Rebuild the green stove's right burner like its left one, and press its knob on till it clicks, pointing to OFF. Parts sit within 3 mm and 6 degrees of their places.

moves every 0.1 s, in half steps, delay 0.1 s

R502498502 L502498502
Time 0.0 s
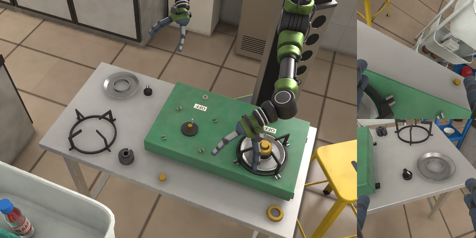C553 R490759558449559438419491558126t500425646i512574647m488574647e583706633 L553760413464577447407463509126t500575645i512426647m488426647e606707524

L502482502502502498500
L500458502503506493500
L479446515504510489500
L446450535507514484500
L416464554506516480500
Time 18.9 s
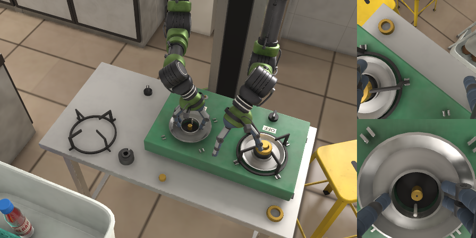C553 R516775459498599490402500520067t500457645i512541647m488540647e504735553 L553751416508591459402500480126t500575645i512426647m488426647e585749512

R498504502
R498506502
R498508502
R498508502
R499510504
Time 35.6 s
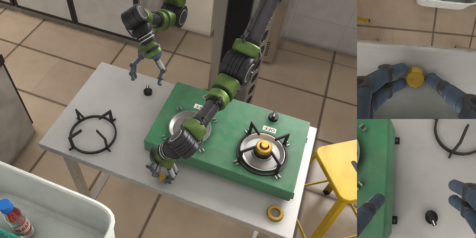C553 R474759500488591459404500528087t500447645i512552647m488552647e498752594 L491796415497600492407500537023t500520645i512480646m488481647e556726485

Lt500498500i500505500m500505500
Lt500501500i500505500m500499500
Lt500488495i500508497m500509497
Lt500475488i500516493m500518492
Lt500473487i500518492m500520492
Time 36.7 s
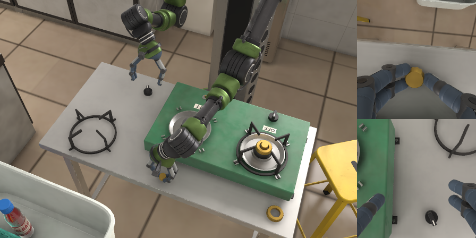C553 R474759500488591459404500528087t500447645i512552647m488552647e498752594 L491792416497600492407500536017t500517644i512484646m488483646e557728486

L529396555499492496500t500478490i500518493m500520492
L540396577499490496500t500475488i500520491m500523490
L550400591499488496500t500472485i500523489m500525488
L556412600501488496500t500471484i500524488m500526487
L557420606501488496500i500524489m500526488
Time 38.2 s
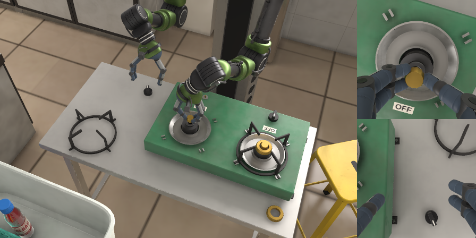C553 R474759500488591459404500528087t500447645i512552647m488552647e498752594 L515765459504600491402506519016t500516644i512484646m488483646e576750520

hold
L500500502
L500504500502500498500
L500508500
L500512502t500472485i500524488
L500514502
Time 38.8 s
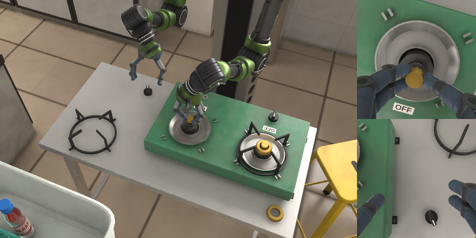C553 R474759500488591459404500528087t500447645i512552647m488552647e498752594 L515766459505600492402507519016t500516644i512484646m488483646e576750520

L502514502
L502516502
L502520502
L500524502
L500526502
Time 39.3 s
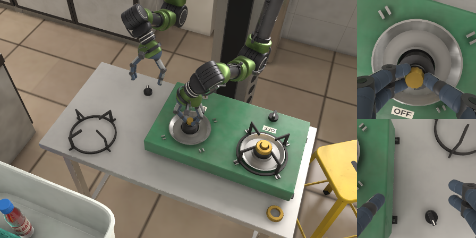C553 R474759501488591459404500528087t500447645i512552647m488552647e498752594 L515769459505600492402507519016t500516644i512484646m488483646e577750521

L500530502
L500530502t500471484i500523490m500526489
hold
hold
hold
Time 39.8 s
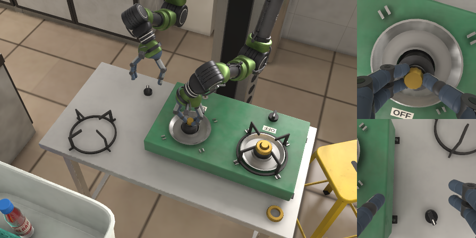C553 R474759501488591459404500528087t500447645i512552647m488552647e498752594 L515769459505599491402507519016t500515643i512482645m488481646e577750521

L502512502t500485494i500513496m500514495
L502500502t500501500i500501500m500501500
L502496502t500502500i500499500m500499500
L502496502t500503500i500498500m500498500
Lt500503500i500497500m500497500
Lt500507501i500493500m500494500
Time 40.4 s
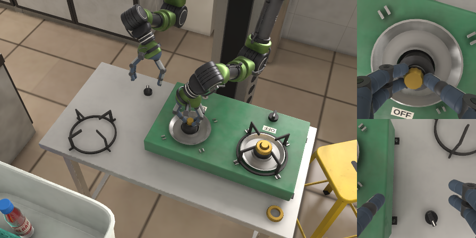C553 R474759500488591459404500528087t500447645i512552647m488552647e498752594 L515769459506600492402507519022t500518643i512480646m488479646e577751521

L500496502t500508502i500494501m500494500
L500496502t500507502i500495501m500496500
hold
Lt500503500
Lt500502500
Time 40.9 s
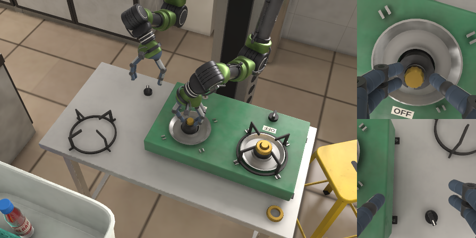C553 R474759500488591459404500528087t500447645i512552647m488552647e498752594 L515769459505600492402507519037t500527645i512473646m488473647e577751521

L502494502t500505500i500496500m500496500
L502474502t500512500i500487500m500488500
L507450494t500520500i500480500m500480500
L528432471500496500500t500517500i500482500m500483500
L553430445500494502500i500489500
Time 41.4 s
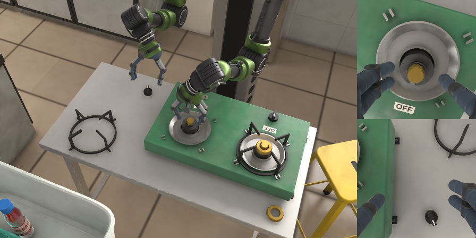C553 R474759501488591459404500528087t500447645i512552647m488552647e498752594 L516762457505600492402506519073t500546645i512456647m488456647e575750518

L572438422501490504500t500504500
L582448409499488504500
L586460402499486504500m500499500
L588468400497486505500
L588476402498488502500
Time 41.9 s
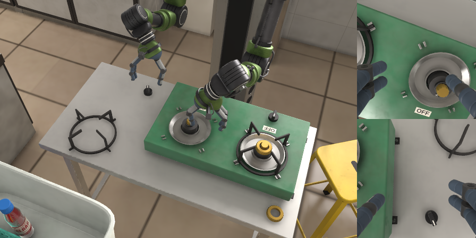C553 R474759500488591459404500528087t500447645i512552647m488552647e498752594 L533751438502600493401503510081t500549645i512452647m488452647e577745505

L591482403498488502500
L593490405498488500500
L595496404498488500500
L598504408500490500500
L598512410502490500500
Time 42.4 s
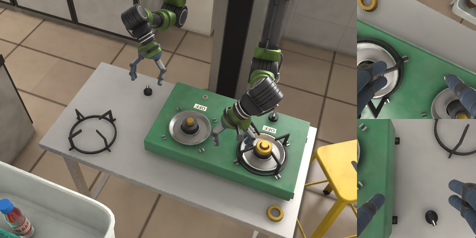C553 R474759500488591459404500528087t500447645i512552647m488552647e498752594 L553750417502600493400502502081t500549645i512452647m488452647e584740492

L599522414504492499500
L598530416504492499500
L597540420504492499500
L593552421502490500500
L583566425502490500500
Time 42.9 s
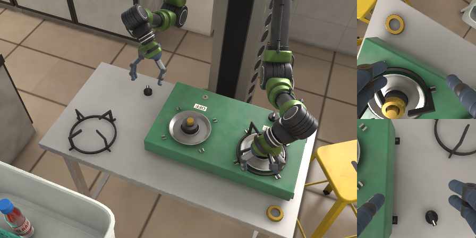C553 R474759500488591459404500528087t500447645i512552647m488552647e498752594 L575757398502600497400502495081t500549645i512452647m488452647e592733481

L574580430500490500500
L562594441500490500500
L552606451498490500500
L535610465498490500500
L522608479498492500500
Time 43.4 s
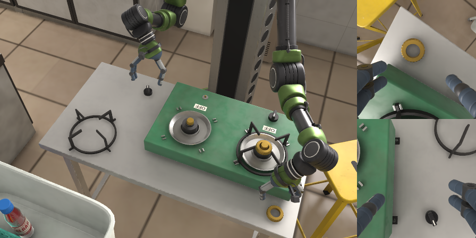C553 R474759500488591459404500528087t500447645i512552647m488552647e498752594 L588778385501600498401501488081t500549645i512452647m488452647e598726475

L510592490498494500500
L504572499
L500542502
hold
hold
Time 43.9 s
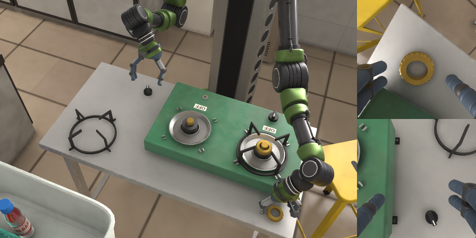C553 R474759500488591459404500528087t500447645i512552647m488552647e498752594 L590792383501600498401501485081t500549645i512452647m488452647e599725473

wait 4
L498496502
hold
hold
L499510504t500495500i500505500m500505500
L499522504
L498530502t500495500m500505500
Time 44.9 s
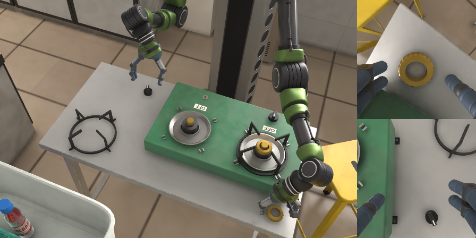C553 R474759500488591459404500528087t500447645i512552647m488552647e498752594 L589794384501600498401501485074t500546645i512455647m488455647e599724473

L498526502t500495500i500505500m500505500
L498518502t500495500i500505500m500505500
Lt500495500i500505500m500505500
Lt500495500i500505500m500505500
Lt500495500i500505500m500505500
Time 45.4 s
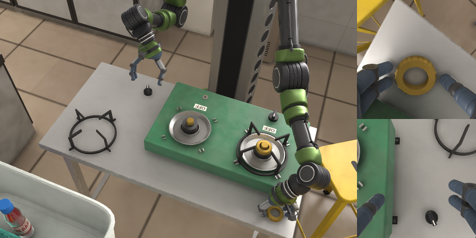C553 R474759500488591459404500528087t500447645i512552647m488552647e498752594 L589798383501600498401501485061t500539645i512461647m488461647e599723472

Lt500495500i500505500m500505500
Lt500495500i500505500m500505500
Lt500495500i500501500m500505500
Lt500500501m500505500
Lt500501500m500505500
Lt500493499i500506499m500504499
Lt500485496i500511498m500509498
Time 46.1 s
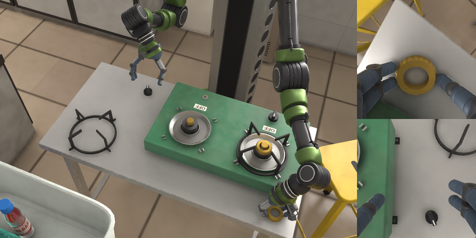C553 R474759500488591459404500528087t500447645i512552647m488552647e498752594 L589798383501600498401501485051t500534645i512466647m488467646e599723472

Lt500479494i500515497m500514497
Lt500481495
L499494504i500516497m500515497
L499470504
L499440504
L494402508500502500500
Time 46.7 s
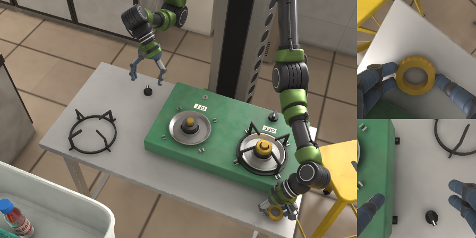C553 R474759500488591460404500528087t500447645i512552647m488552647e498752594 L589796383501600498401501485049t500533645i512466647m488467646e599724472

L487378515500504500500
L477366526
L469368536500506500500
L457374547
L446386558500506500500
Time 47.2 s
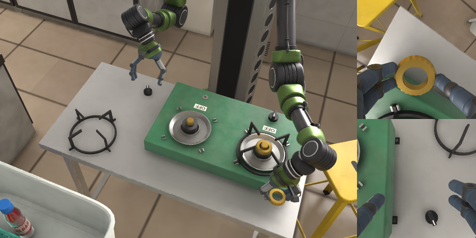C553 R474759500488591460404500528087t500447645i512552647m488552647e498752594 L584768389501600497401501488049t500533645i512466647m488467646e596729477

L432398569
L421412578500504500500
L411428584498504500500
L406444589498504502500
L400460593498504502500
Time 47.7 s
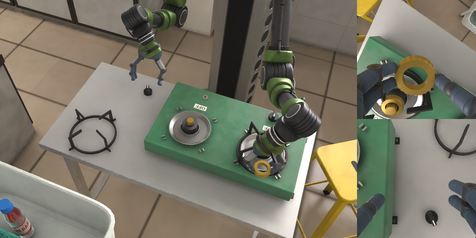C553 R474759500488591460404500528087t500447645i512552647m488552647e498752594 L567750404501600495400501491049t500533645i512466647m488467646e589735485

L401472597501504504500
L402486598500506502500
L402496602502506502500
L405504604502506500500
L407512605502506500500
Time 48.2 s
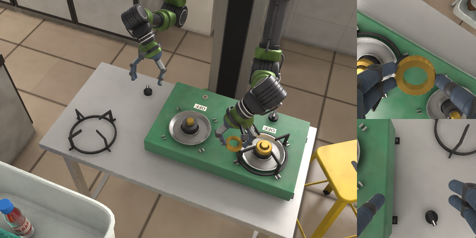C553 R474759500488591460404500528087t500447645i512552647m488552647e498752594 L546747425500600495400500495049t500533645i512466647m488467646e581742497

L409518605502508500500
L411526605504508499500
L413532602504508499500
L414538600502506500500
L419542593500506500500
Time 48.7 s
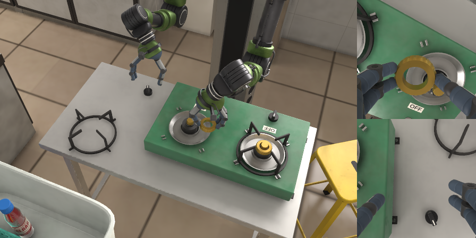C553 R474759500488591460404500528087t500447645i512552647m488552647e498752594 L526754447501600497400501501049t500533645i512466647m488467646e576748511

L428544580
L448544559
L467540536
L486528518
L495514507
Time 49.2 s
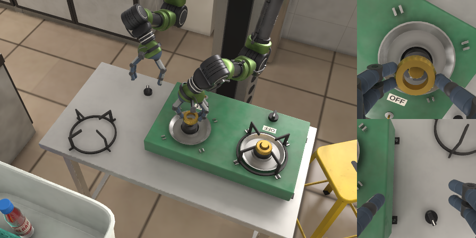C553 R474759501488591459404500528087t500447645i512552647m488552647e498752594 L515763459501600497400501502049t500533645i512466647m488467646e577750520

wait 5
L502498502
hold
hold
hold
hold
L500500502500500498500
L500502502
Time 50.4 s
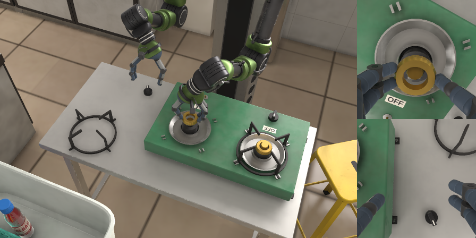C553 R474759500488591459404500528087t500447645i512552647m488552647e498752594 L515764459501600497400501502049t500533645i512466647m488467646e577750520

L500506502502500498500
L500508502
L502510502
L502510502
L502512502
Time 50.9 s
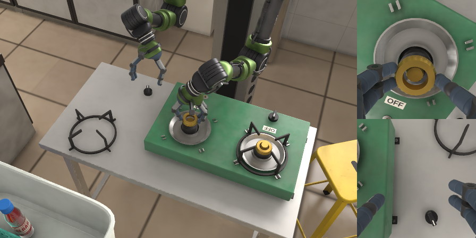C553 R474759500488591459404500528087t500447645i512552647m488552647e498752594 L515766459502600498400502502049t500533645i512466647m488467646e577751521

L500512502
L500512502
L500510502
L500510502
L500510502
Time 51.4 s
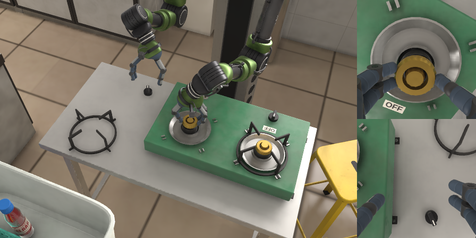C553 R474759500488591459404500528087t500447645i512552647m488552647e498752594 L515768459502600498400502502049t500533645i512466647m488467646e578751522

L500510502
L500510502
hold
hold
hold
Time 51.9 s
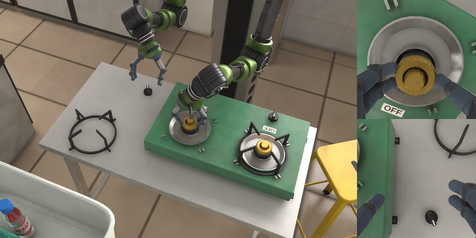C553 R474759500488591459404500528087t500447645i512552647m488552647e498752594 L515770459502600498400502502050t500533645i512466647m488467646e578751522

L502502502t500491499i500508499m500508499
L502500502t500499500i500501500m500501500
Lt500501500i500499500m500499500
Lt500502500i500497500m500497500
L500500502t500503500i500496500m500496500
Lt500508500i500492500m500492500
Lt500514500i500489500m500489500
Lt500511500
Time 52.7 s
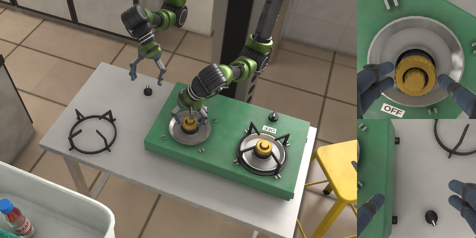C553 R474759500488591459404500528087t500447645i512552647m488552647e498752594 L515771459502600498400502502068t500542645i512457647m488458647e579751522

Li500495500
hold
hold
Lm500499500
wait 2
R478500486500504500500t500509500i500492500m500492500 L500472502
R454502468502508502500t500512500i500488500m500489500 L504442499498500500500
R423504444503516503500t500512500i500488500m500489500 L516414480492498500500
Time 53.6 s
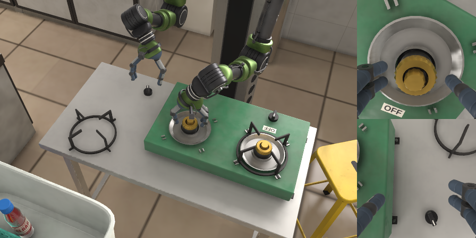C553 R472759499487591460404500529079t500452645i512548647m488548647e497752592 L515768459502600498400502502079t500549645i512453647m488453646e578751521

R403506428505524505500t500512500i500488500m500488500 L533406457485494499500
R393508420505528505500t500512500i500488500m500488500 L552414431482492500500
R389508419505530505500t500512500i500488500m500488500 L566428413478490501500
R389510421505530505500t500503500i500493500 L576444403478488501500
R389512421505532505500t500504499i500496499m500496499 L579452398475488500500
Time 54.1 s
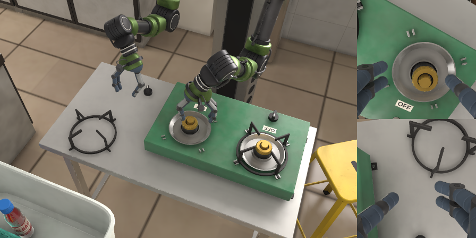C553 R451761483479592467411496546043t500470646i512530647m488531647e486745576 L524751446502599486400501497079t500549645i512453647m488453646e576748512

R389514421505532505500t500503500i500497500m500497500 L581460397477488499500
R389518419505530505500t500503499i500497499m500497499 L579464396475490500500
R389522419505530505500t500507499i500494499m500494499 L581470395475490498500
R391528420505530505500t500501500i500499500m500499500 L578472394475490498500
R399536427505528505500t500505499i500496499m500496499 L576476401477490497500
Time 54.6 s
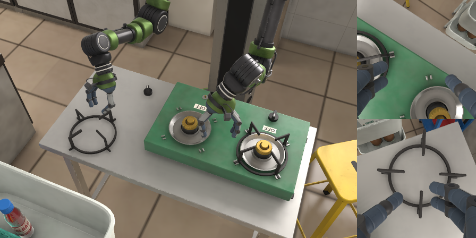C553 R426766466470593478424491564032t500475644i512524646m488525646e474732559 L542743423504595469401501489079t500549645i512453647m488453646e580745503

R411544436505524505500t500498501i500501501m500501501 L571478408479490499500
R439548457503518503500t500503500i500498500m500497500 L559482425485492497500
R464548477t500498501i500501501m500501501 L544486443489494498500
R487534495 L525490468
R496518501 L511494487
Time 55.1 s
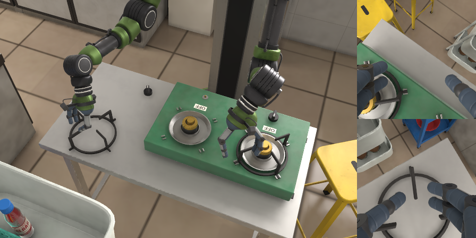C553 R411775454465593486434487574030t500476645i512523646m488524646e466719549 L555739404507591459401500483079t500549645i512453647m488453646e583742496

Ri500501500
R501500504500500500500 L501498504
hold
hold
hold
R500514502t500505500i500495500m500495500
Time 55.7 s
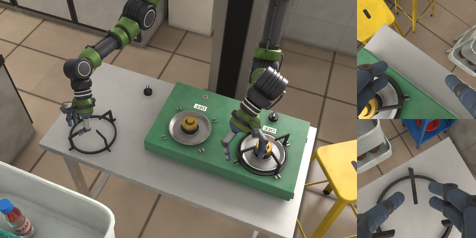C553 R411777454465593486434487574033t500475645i512525647m488524647e466719549 L556739403508591458402500483079t500549645i512453647m488453646e583742496

R500528502
R501538504t500505500i500495500m500495500
R501532504t500505500i500495500m500495500
R501520504t500505500i500495500m500495500
Rt500505500i500495500m500495500
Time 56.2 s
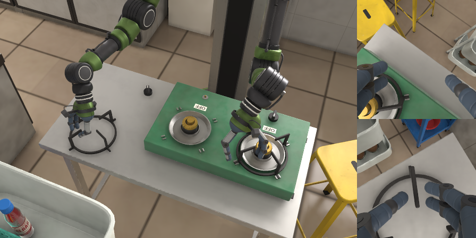C553 R411783454465593486434487574019t500482645i512518647m488518647e466718548 L556739403508591458402500483079t500549645i512453647m488453646e583742496

Rt500505500i500495500m500495500
Rt500505500i500495500m500495500
Rt500505500i500495500m500494500
Rt500505500i500495500m500494500
Rt500505500i500495500m500494500
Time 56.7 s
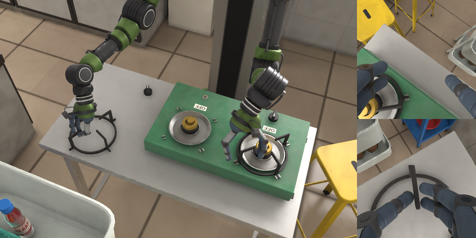C553 R411784454465593485434487574005t500489646i512511647m488510647e466718548 L556739403508591458402500483079t500549645i512453647m488453646e583742496

Rt500499500i500497500m500499500
Rt500514493i500489495m500489494
Rt500527484i500479489m500478488
Rt500535475i500472483m500471483
hold
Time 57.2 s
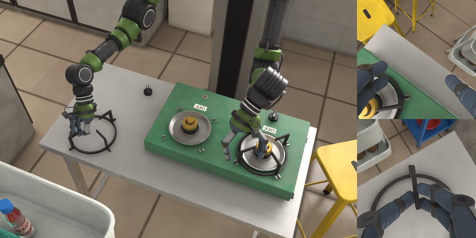C553 R411784454465593486434487574000t500492644i512508646m488508646e466718548 L556739403508591458402500483079t500549645i512453647m488453646e583742496

Rt500533477
R501496504
Rm500471483
hold
R501494504
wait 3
R501490504503500495500
R501482504508500490500
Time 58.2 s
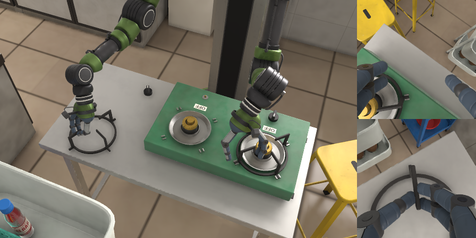C553 R411784455465593486434487574000t500492644i512508646m488508646e466718548 L556739403508591458402500483079t500549645i512453647m488453646e583742496

R498468502511500487500
R502456502513500487500
R515434501508498492500
R533418503505492495500
R564412502502482498500
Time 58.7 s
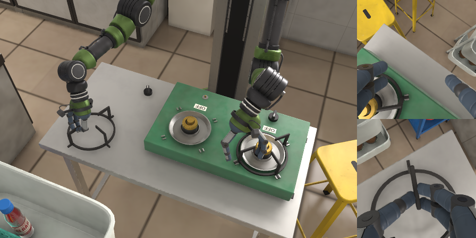C553 R413774454472596492433487573000t500492644i512508646m488508647e464713545 L555739403508591458402500483079t500549645i512453647m488453646e583742496

R588414500502472500500
R606420496502466500500
R614428494502462500500t500532478m500470481
R618436494502462500500
R620440495502462498500
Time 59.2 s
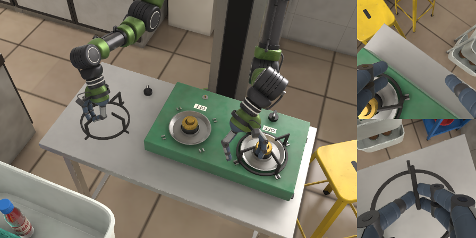C553 R434758453474596486417486554000t500492644i512508646m488508647e473721546 L556739403508591458402500483079t500549645i512453647m488453646e583742496

R624444494502462498500
R624446494502462498500
R626452494502460500500
R626454494502460500500
R626458494502460500500
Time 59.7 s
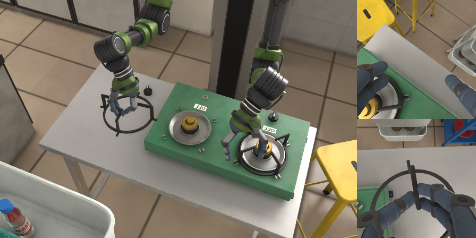C553 R461747451479596479405486529000t500492644i512508646m488508647e483723544 L556739403508591458402500483079t500549645i512453647m488453646e583742496

R626460494502462500500
R627464491502462498500
R627468489500464498500
R629474489500464498500
R629482489498464498500
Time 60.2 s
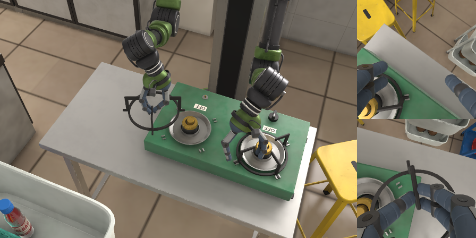C553 R489741448486596474401486501000t500492644i512508646m488508647e493722540 L556739403508591458402500483079t500549645i512453647m488453646e583742496

R629492489498464500500
R627506491500464500500
R622528495502462500500
R609550500504462501500
R577572505504468501500t500531479m500469480
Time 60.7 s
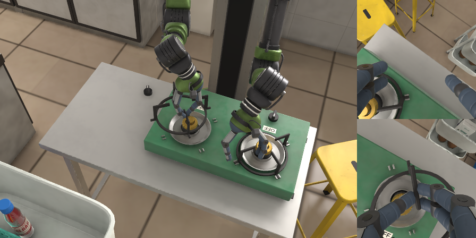C553 R516744446494595471404486474000t500492644i512508646m488508647e504721538 L556739403508591458402500483079t500549645i512453647m488453646e583742496

R545582508504478501500
R518576508502488502500
R506560507
R501534504
hold
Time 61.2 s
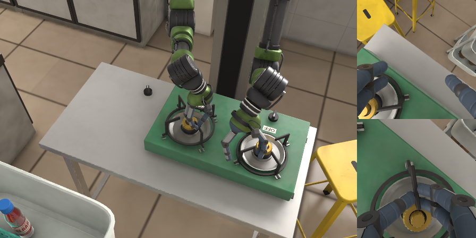C553 R522760446496596471408485464000t500492644i512508646m488508647e507724541 L556739403508591458402500483079t500549645i512453647m488453646e583742496

R501500504
R501496504502500500500
hold
hold
R499496504502500502500
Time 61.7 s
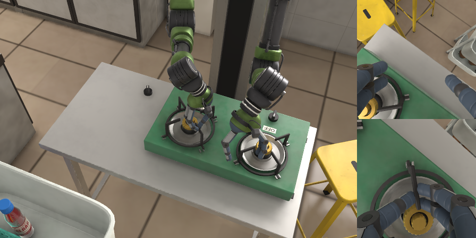C553 R522760446496596472408486464000t500492644i512508646m488508647e507723541 L556739403508591458402500483079t500549645i512453647m488453646e583742496

R500498502505504503500
R500502500508506506500
R502506500505506505500
R500508502503504503500
R501510504
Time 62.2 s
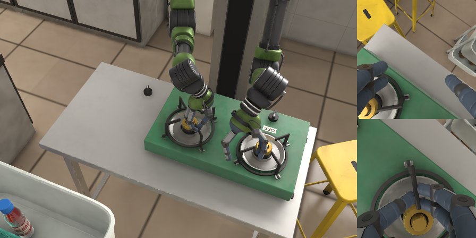C553 R522762446493596475407485466000t500492644i512508646m488508647e508722539 L556739403508591458402500483079t500549645i512453647m488453646e583742496

R499510506
R499508504
R499506504
R499506504
hold
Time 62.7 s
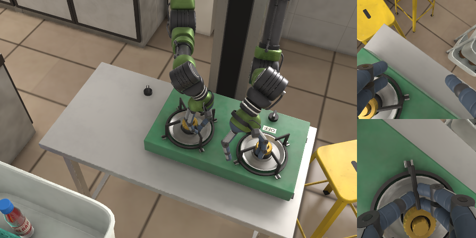C553 R522765446493596475407485467000t500492644i512508646m488508647e508723540 L556739403508591458402500483079t500549645i512453647m488453646e583742496

hold
hold
Rt500531480m500468479
hold
hold
R499498504
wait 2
R499500504t500523487i500481490m500476486
Rt500507497i500494498m500493497
Rt500499500i500501500m500501500
Rt500498500i500502500m500502500
Rt500497500i500503500m500503500
Rt500496500i500504500m500504500
